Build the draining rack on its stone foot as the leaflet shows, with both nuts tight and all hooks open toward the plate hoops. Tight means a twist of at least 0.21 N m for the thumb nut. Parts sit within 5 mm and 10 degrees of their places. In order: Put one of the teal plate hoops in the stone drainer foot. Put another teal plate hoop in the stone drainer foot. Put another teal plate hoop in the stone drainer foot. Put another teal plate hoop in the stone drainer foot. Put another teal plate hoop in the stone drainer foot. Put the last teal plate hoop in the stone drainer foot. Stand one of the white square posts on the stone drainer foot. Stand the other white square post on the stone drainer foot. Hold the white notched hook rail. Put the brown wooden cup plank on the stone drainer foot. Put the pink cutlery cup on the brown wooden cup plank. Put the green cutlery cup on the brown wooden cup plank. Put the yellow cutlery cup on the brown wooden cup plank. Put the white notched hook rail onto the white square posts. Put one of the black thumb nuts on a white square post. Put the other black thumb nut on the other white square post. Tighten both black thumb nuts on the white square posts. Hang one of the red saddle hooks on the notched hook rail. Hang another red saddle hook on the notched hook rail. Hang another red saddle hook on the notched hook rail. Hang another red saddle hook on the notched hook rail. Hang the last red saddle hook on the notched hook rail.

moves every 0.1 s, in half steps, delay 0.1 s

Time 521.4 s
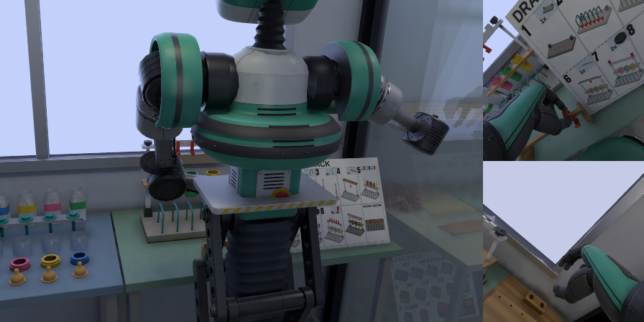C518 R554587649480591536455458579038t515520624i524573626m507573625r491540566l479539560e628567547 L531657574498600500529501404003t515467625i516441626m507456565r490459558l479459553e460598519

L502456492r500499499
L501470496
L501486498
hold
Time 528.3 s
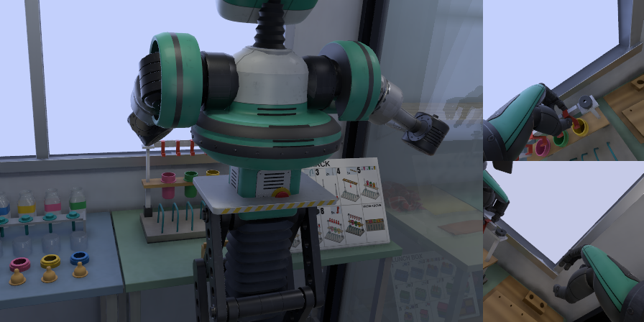C518 R554587649480591536455458579038t515520624i524573626m507573625r491540566l479539560e628567547 L486606642505600504533502406007t515470625i516439626m507456564r490458557l479459552e446571545

Lm500501505r500501504l501502503
Lt500503499m500500504l500501505
Lm500500502
Lm500500502r500500502l500500503
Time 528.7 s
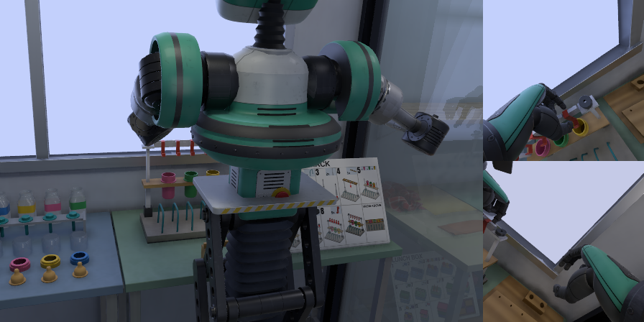C518 R554587649480591536455458579038t515520624i524573626m507573625r491540566l479539560e628567547 L486606642505600504533502406016t515476624i515432625m507457569r490459561l479461556e446571545

hold
Lm499500502r500500502l500500502
Lm499500502r500500502
Lm500500502
L500494500m500500502r500500502
L500486500m500500502
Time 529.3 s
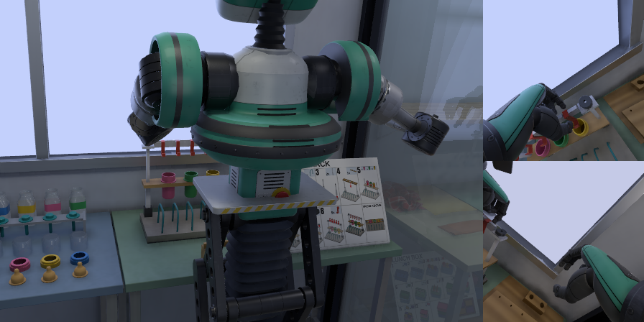C518 R554587649480591536455458579038t515520624i524573626m507573625r491540566l479539560e628567547 L486605642505600504533502406016t515475624i515431625m506457572r490459564l478461560e446571545

L500474494r500501501
L496460482m500499502
L491452464m500499501e469496492
L487452439e453504481
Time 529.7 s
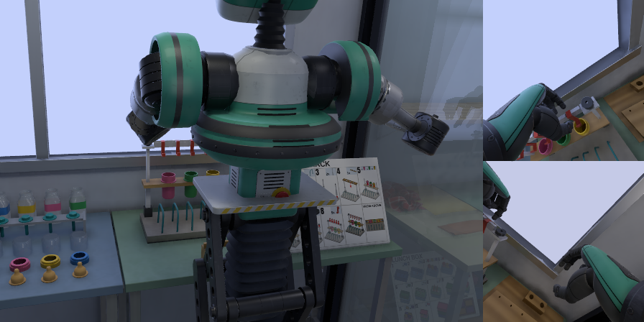C518 R554587649480591536455458579038t515520624i524573626m507573625r491540566l479539560e628567547 L486600641505600504533502406016t515475624i515431625m506457574r490460566l478461560e445570545

L482458414
L478466397500500500500
L479470395
L481474402
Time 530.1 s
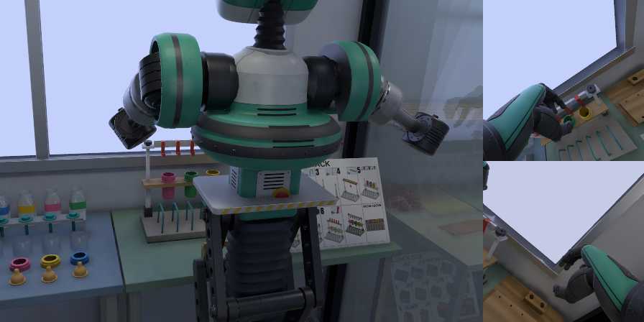C518 R554587649480591536455458579038t515520624i524573626m507573625r491540566l479539560e628567547 L483591624506600505533503406017t515475624i515431625m506456574r490460566l478461560e434573539

L486478422
L489486447
L493492471
hold
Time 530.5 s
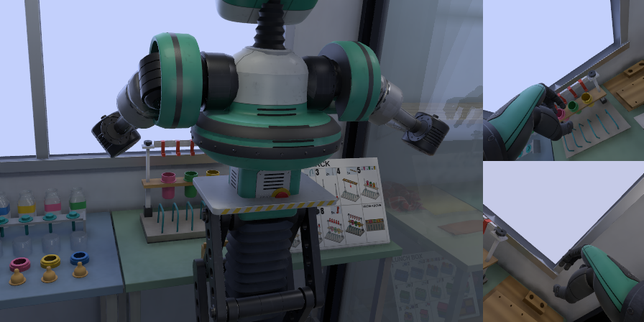C518 R554587649480591536455458579038t515520624i524573626m507573625r491540566l479539560e628567547 L480587607506600505533503406017t515475624i515431625m506456574r490460566l478461560e426576531

L501500498
hold
hold
hold
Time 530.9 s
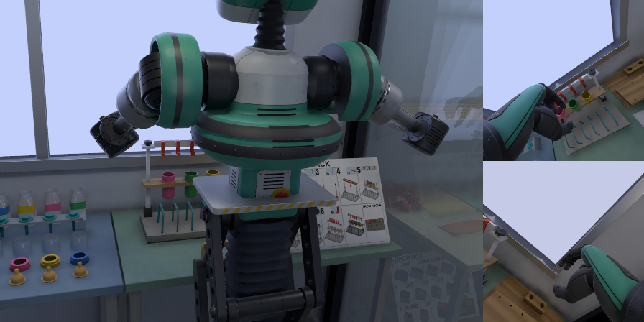C518 R554587649480591536455458579038t515520624i524573626m507573625r491540566l479539560e628567547 L480587606506600504533502406017t515475624i515431625m506456574r490460566l478461560e426576531

hold
hold
hold
hold
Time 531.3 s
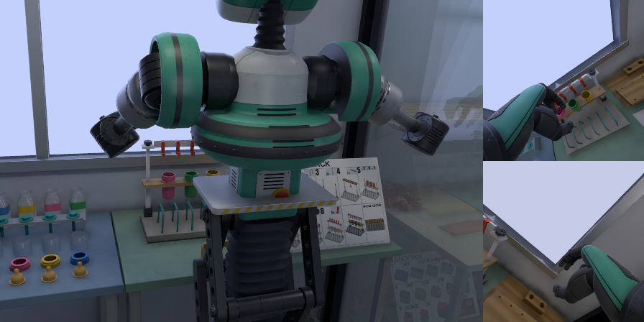C518 R554587649480591536455458579038t515520624i524573626m507573625r491540566l479539560e628567547 L480587606506600504533502406017t515475624i515431625m506456574r490460566l478461560e426576531

hold
hold
hold
hold
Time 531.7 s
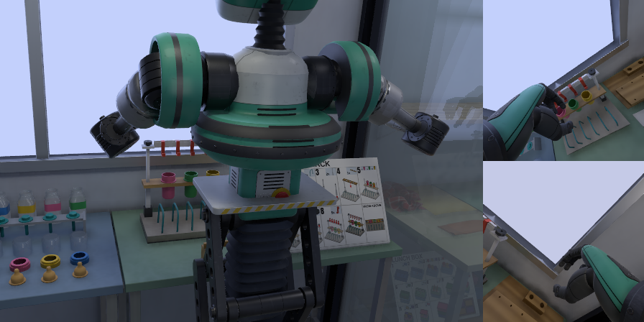C518 R554587649480591536455458579038t515520624i524573626m507573625r491540566l479539560e628567547 L480587606506600504533502406017t515475624i515431625m506456574r490460566l478461560e426576531

done
